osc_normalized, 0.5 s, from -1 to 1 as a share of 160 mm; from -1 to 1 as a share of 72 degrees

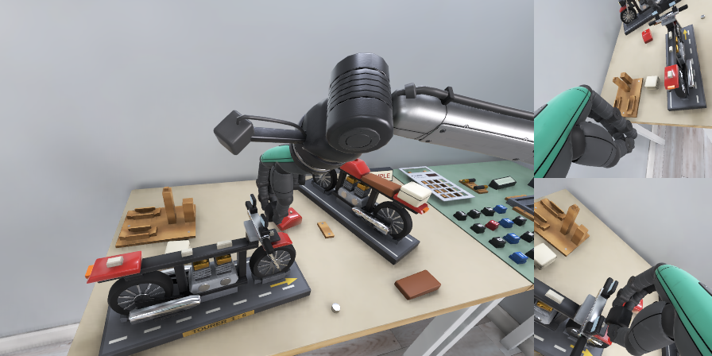R 489 -122 190, 1 1 -100, 99 10 1, 19, tips 16 29 125, 23 63 126, 6 63 125, -10 43 56, -22 42 51. L 468 299 288, -1 -1 -100, -57 82 0, 0, tips 15 -42 124, 24 -50 126, 6 -49 124, -10 -42 60, -21 -40 54. Base. Camera 214 -24 431, 81 -24 -53, -24 -97 7

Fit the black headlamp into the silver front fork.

[-0.001, 0.001, -0.128, 0.000, 0.000, 0.000, 0.92, -0.009, 0.000, 0.000, 0.000, 0.000, 0.000, 0.000, 0.000, 0.000, 0.000, 0.000, 0.000, 0.000, 0.000, 0.000, 0.000, 0.000, 0.000, 0.000, 0.000, 0.000, 1.00, 0.000, 0.000, 0.000, 0.000, 0.000, 0.000, 0.000, 0.000, 0.000, 0.000, 0.000, 0.000, 0.000, 0.000, 0.000, 0.000, 0.000, 0.000]
